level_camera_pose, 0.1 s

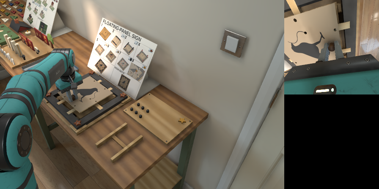R -327 780 849, 0 100 0, -71 0 -70, 19. Base. Camera 1642, 0 67 75, 100 0 0
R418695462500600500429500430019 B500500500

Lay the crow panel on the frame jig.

R418697462500600500429500430000
